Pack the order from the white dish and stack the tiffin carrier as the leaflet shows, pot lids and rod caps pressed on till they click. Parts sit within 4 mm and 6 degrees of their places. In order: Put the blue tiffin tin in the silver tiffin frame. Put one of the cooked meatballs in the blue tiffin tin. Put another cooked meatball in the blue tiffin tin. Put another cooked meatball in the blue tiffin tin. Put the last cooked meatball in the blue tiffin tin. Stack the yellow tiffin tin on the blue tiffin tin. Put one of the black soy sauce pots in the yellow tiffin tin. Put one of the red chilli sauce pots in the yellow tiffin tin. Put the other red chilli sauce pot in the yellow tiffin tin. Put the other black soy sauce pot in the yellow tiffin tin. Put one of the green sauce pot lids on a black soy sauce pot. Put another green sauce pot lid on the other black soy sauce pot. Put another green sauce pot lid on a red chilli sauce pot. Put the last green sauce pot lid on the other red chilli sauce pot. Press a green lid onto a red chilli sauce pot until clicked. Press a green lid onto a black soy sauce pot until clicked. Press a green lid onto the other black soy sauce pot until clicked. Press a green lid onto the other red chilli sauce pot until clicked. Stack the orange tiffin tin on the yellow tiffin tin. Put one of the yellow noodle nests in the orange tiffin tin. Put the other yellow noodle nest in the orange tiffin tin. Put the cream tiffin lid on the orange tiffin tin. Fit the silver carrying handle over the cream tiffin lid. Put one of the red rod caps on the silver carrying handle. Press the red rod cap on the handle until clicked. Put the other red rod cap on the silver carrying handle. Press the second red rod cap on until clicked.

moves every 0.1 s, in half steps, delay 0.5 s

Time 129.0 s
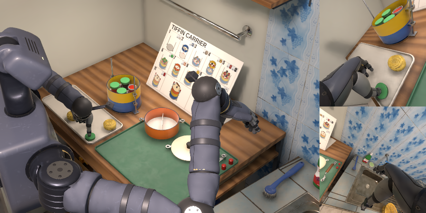C538 R546734513500600500588500547096t515488623i521606624m504606625r487607622l472604602e515728433 L423825624499600504523504403038t515491624i515421625m506456574r490460566l478461559e365745633

L510474463496500498500
L507484476496500500500
L504492490
hold
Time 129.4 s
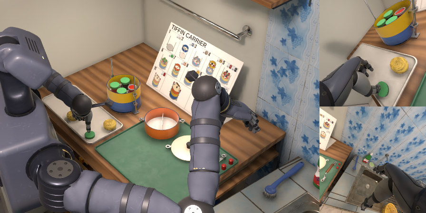C538 R546734514500600500588500547096t515488623i521606624m504606625r487607622l472604602e515728433 L422822624499600504523504403028t516482624i515421625m506456574r490460566l478461559e364744633

hold
hold
L502520496500506498500
L504538494500512498500
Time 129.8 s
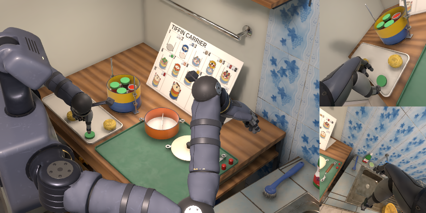C538 R546734513500600500588500547096t515488623i521606624m504606625r487607622l472604602e515728433 L424817618499600501523501403032t515485624i515421625m506456574r490460566l478461559e366745633

L502544496e510512500
L500538500
L500530500
L498522498
L500512500
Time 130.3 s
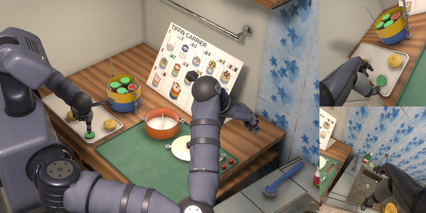C538 R546734513500600500588500547096t515488623i521606624m504606625r487607622l472604602e515728433 L424819617500600501522501402032t515486624i515421625m506456574r490460566l478461559e366745633

hold
L498504500
hold
Lt500496500i500504500
